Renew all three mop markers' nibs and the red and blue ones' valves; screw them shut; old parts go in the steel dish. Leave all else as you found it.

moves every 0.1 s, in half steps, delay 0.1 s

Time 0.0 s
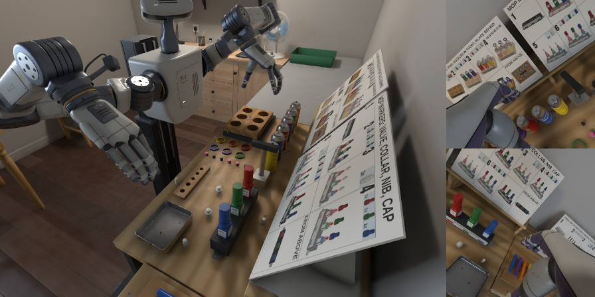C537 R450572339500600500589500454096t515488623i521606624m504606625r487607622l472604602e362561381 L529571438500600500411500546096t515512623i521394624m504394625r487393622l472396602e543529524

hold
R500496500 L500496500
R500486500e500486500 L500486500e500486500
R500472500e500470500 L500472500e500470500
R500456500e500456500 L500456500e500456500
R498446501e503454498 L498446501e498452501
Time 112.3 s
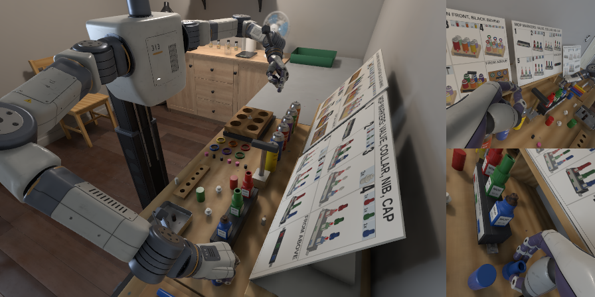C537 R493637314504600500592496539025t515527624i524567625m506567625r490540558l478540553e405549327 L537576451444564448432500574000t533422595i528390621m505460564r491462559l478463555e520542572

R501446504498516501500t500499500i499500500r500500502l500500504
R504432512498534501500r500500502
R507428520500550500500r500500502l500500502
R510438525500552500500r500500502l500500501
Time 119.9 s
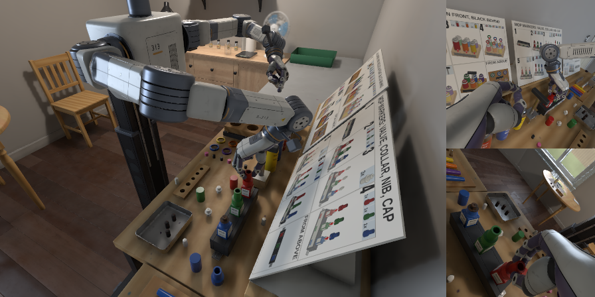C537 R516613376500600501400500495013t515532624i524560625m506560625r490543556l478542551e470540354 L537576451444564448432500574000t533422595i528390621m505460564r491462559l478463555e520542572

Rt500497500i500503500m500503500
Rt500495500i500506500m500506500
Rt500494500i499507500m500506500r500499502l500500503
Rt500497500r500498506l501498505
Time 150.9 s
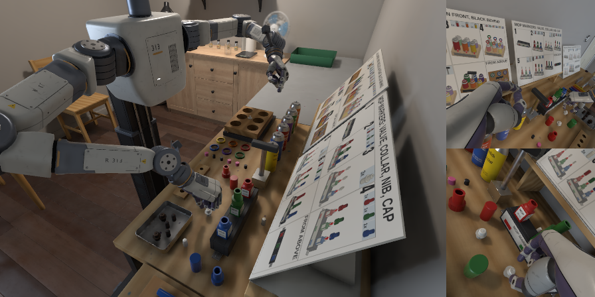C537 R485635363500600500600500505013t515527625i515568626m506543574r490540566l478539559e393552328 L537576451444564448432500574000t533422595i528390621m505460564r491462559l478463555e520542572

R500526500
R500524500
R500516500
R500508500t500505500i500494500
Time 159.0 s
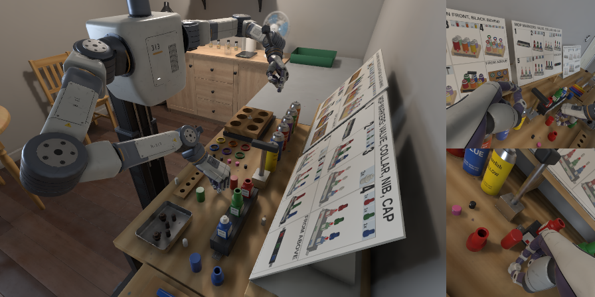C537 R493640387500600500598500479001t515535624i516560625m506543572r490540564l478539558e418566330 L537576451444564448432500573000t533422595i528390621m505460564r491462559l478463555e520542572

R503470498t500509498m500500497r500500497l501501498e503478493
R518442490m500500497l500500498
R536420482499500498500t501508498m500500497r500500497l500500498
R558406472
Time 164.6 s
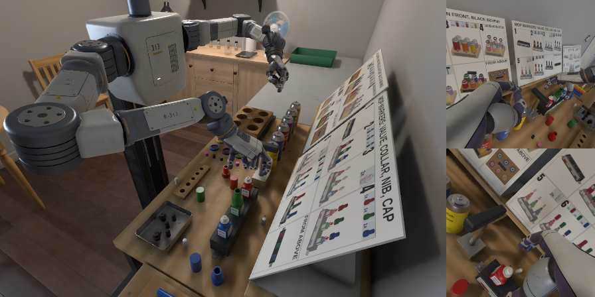C537 R515607377503600499599497483081t515498624i523593626m506595625r490540566l479539559e424549328 L537576451444564448432500574000t533422595i528390621m505460564r491462559l478463555e520542572

R455470592500446503500t500513500i501489500m500488500e500476497
R450490603500438503500t500512500i500490500m500488500
R454524598500432503500t500511500i500489500m500488500
R461560583501430502500t500509500i500488500m500488500
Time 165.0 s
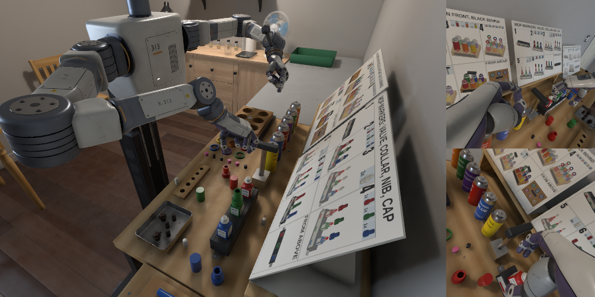C537 R506602393502600500599498516052t515514625i524581626m506581625r490540566l479539559e425545328 L537576451444564448432500574000t533422595i528390621m505460564r491462559l478463555e520542572

R471590559501434502500t500509500i500492500m500495500
R480606538501438502500t500503500i500494500m500495500
R490600521500448503500t500503500e528524509
R495584511501462502500t500503499i500496499m500497499r500500499e526516509
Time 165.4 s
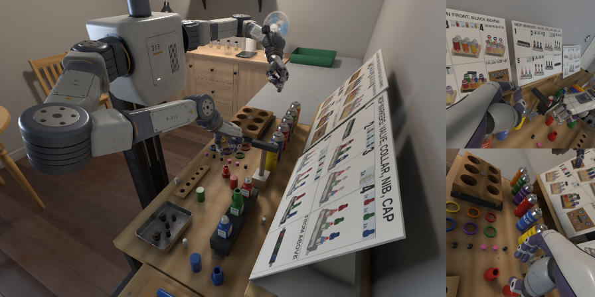C537 R500619407501600500579500561030t515524625i524569626m506570625r490540566l479539559e430552330 L537576451444564448432500573000t533422595i528390621m505460564r491462559l478463555e520542572

R499560506500474500500t500501500i500499500m500499500r500501500
R498540501500484500500t500501500r500500501
R498522501i500501500r500500501
R499508498500498500500
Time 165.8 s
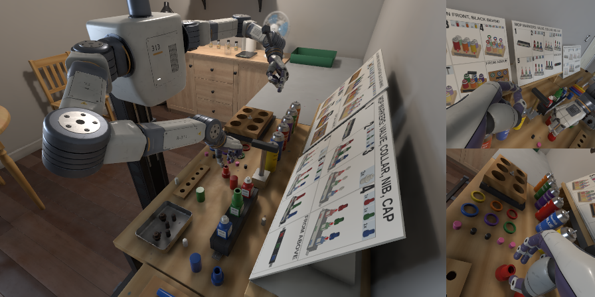C537 R500630408500600500568500574027t515526624i524568626m506568625r490540566l479539559e433554331 L537576451444564448432500574000t533422595i528390621m505460564r491462559l478463555e520542572

hold
hold
hold
R500512500
R500524500
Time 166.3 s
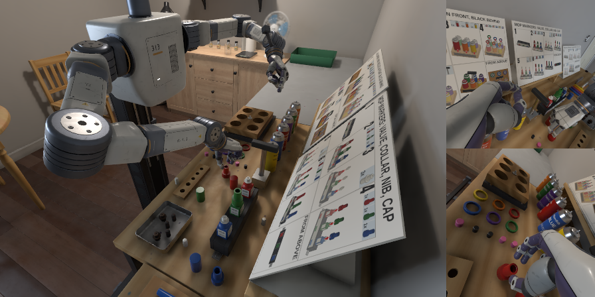C537 R499631408500600500567500574027t515526624i524568625m506568625r490540566l479539559e433554331 L537576451444564448432500574000t533422595i528390621m505460564r491462559l478463555e520542572

R498530501
R500528500
R501518502
R501510502t500505500i500495500m500495500
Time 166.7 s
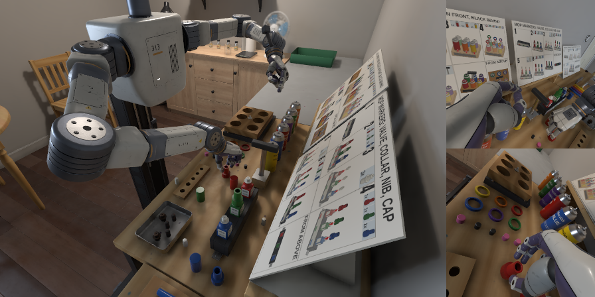C537 R499635408500600500568500574027t515526624i524568625m506568625r490540566l479539559e434557332 L537576451444564448432500573000t533422595i528390621m505460564r491462559l478463555e520542572

R500504500500498500500
R500502500t500505500i500495500m500495500
Rt500504500i500495500m500495500
Rt500504500i500495500m500495500
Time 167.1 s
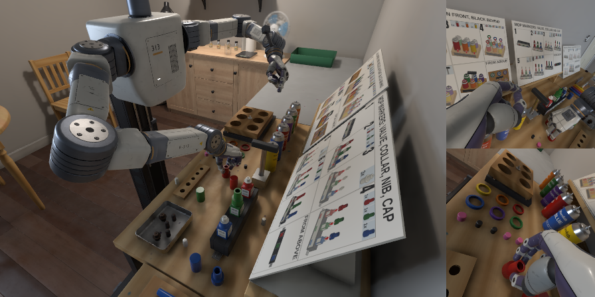C537 R499637408500600500567500574017t515531624i524563625m506563625r490540566l479539559e434557332 L537576451444564448432500574000t533422595i528390621m505460564r491462559l478463555e520542572

Rt500499500i500499500m500497500
R500496500500498500500t501507498i499497499m500498499r500500499
R500478500500492500500t501515495i498495498m500495497r500500497l500500498
R500456497500480500500t502519493i498492497m500493496l501500497
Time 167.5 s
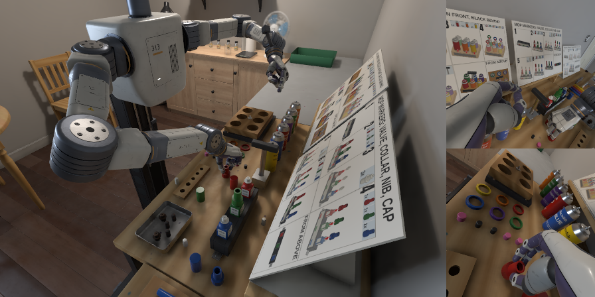C537 R499637408500600500567500574015t515531625i524561626m506560626r490540566l479539559e434557332 L537576451444564448432500574000t533422595i528390621m505460564r491462559l478463555e520542572

R503440493500464500500t501517494r500500497
R505436489500448500500i499490497m500492497r500500497l501501497
R510436486500436500500t501516495r500500497e507482500
R514432475501422502500r500500497l500500498e517508507
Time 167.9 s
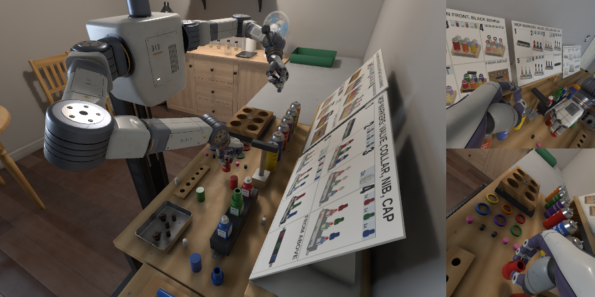C537 R500627407500600500549500587012t515533624i524561625m506560625r490540562l479539556e436549331 L537576451444564448432500574000t533422595i528390621m505460564r491462559l478463555e520542572

R518430463503408500500m499491496r500500497l500500498e535510515
R526432450503398500500e558496523
R532442441503394500500i498491497r500501498l500501498e577490534
R538454432501392502500e586488543
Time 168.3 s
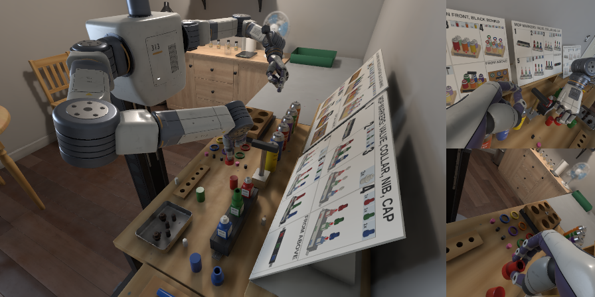C537 R503614400501600501494499600012t515533624i524560626m506560625r491540559l479540553e441549333 L537576451444564448432500574000t533422595i528390621m505460564r491462559l478463555e520542572

R541466425501392502500e589480550
R542476420500396503500m500492497r499501499l500501499e588476556
R542486417498402504500e579478557
R536494426497420502500e563488549 Le500498500
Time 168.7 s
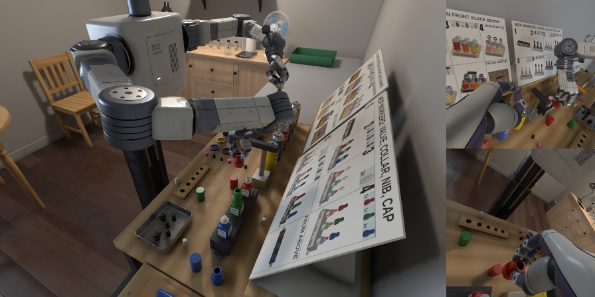C537 R510606387500600503430498572012t515533624i524560626m506560625r490541557l479541552e457545342 L537576451444564448432500574000t533422595i528390621m505460564r491462559l478463555e520542572

R529498443497442502500r500501499e546486538
R516500464496468501500e525484522
R506502484496486501500
hold
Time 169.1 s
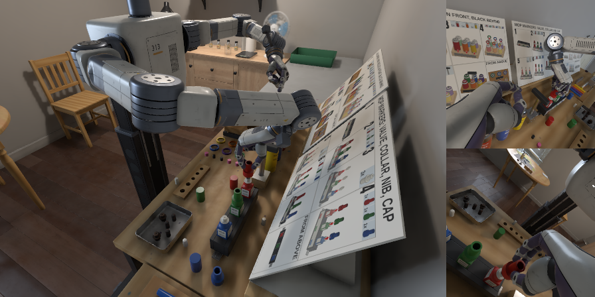C537 R516605376498600502407497537012t515533624i524560626m506560625r490542556l478542551e466543350 L537576451444564448432500574000t533422595i528390621m505460564r491462559l478463555e520542572

hold
hold
hold
R500504500501500502500
R499506498
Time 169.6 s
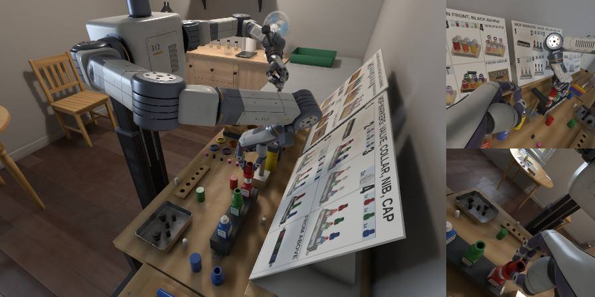C537 R516605375497600501407497536012t515533624i524560626m506560625r490542556l478542551e467542350 L537576451444564448432500574000t533422595i528390621m505460564r491462559l478463555e520542572

R499516498
R502524499500498500500
R500530500501488502500
R501526502500474500500
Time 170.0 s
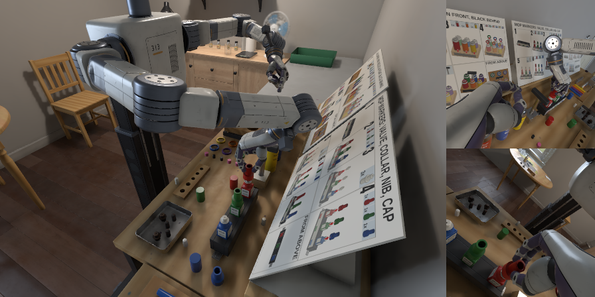C537 R516608375497600501406496535012t515533624i524560626m506560625r490542556l478542551e467544350 L537576451444564448432500574000t533422595i528390621m505460564r491462559l478463555e520542572

R501520502500464500500
R501514502500460500500
R498510501500458500500e515484514
R498508501498458501500e516470516
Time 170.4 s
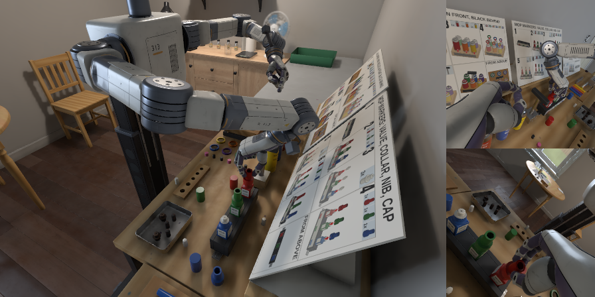C537 R516612375496600501401496515012t515533624i524560626m506560625r490542556l478542551e469546353 L537576451444564448432500573000t533422595i528390621m505460564r491462559l478463555e520542572

R500506500498466501500e512474514
R501506502500476500500
R500504500500486500500
hold
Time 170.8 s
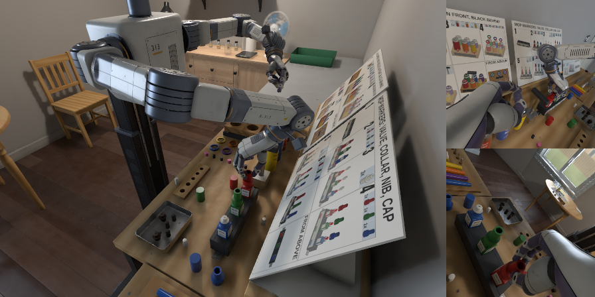C537 R516613375496600500400496492012t515533624i524560626m506560625r490542556l478542551e472542355 L537576452444564448432500574000t533422595i528390621m505460564r491462559l478463555e520542572

R500502497
hold
hold
R499504498500528500500
R499504498500558500500
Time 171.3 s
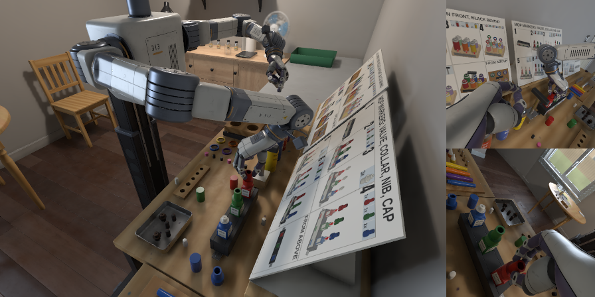C537 R516613375496600499401496489012t515533624i524560625m506560625r490542556l478542551e472542355 L537576452444564448432500574000t533422595i528390621m505460564r491462559l478463555e520542572

R500504497500590500500e476514476
R500504497502606499500
R500504497502618499500
R499504498500620500500e429514440
